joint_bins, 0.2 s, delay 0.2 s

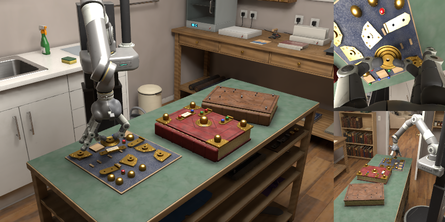R joints 14 45 10 93 -24 49 78, 649 -68 958, 1 0 -100, 1 -100 0, 23, tips 0 -28 159, 30 101 175, 0 19 161, -30 101 175. Torso joints 866. Base. Camera 1832 -204 1616, -87 27 -42, 30 95 0

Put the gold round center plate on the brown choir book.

111 120 127 141 130 121 146 13 128 128 128 128 128 128 128 128 128 128 128 128 128 128 128 128
